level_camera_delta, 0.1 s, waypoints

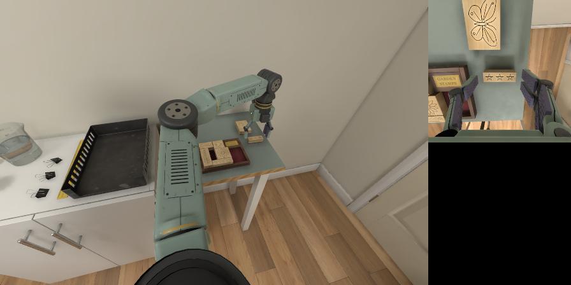R 189 504 572, 1 100 0, 98 -1 18, 84. Camera 552, 0 70 72, 100 0 0

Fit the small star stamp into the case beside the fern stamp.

R500505500500500500500
